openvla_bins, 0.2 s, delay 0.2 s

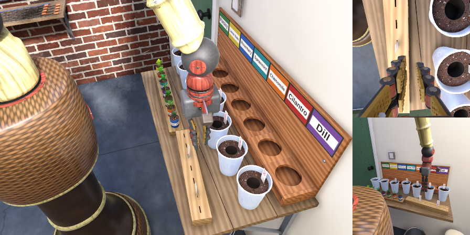R 70 64 750, 7 70 71, 98 -17 7, 16. Base. Camera 722, -6 -71 -70

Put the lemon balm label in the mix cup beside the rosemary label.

125 155 109 129 130 129 31 128 128 128
